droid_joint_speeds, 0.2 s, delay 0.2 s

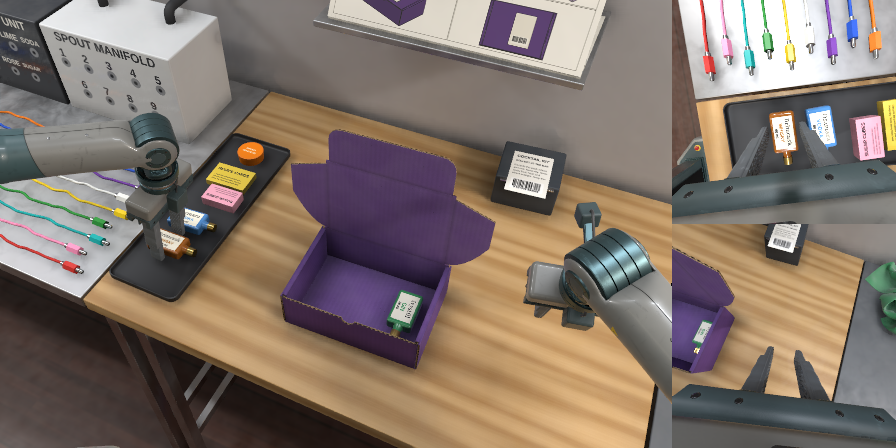R joints 111 53 -94 106 -91 80 -138, 667 -292 1005, 41 9 -91, 21 -98 0, 38. L joints 119 50 -124 98 100 -83 133, 614 396 883, 0 15 -99, 100 2 0, 56. Torso joints 565. Base. Camera 58 -248 1785, 60 31 -74, 44 -90 -2

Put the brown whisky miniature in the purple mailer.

[0.00, 0.00, 0.00, 0.00, 0.00, 0.00, 0.00, 0.70, 0.00, 0.00, 0.00, -0.01, 0.00, 0.00, -0.01, 0.56, 0.000, 0.000, 0.000, 0.00]
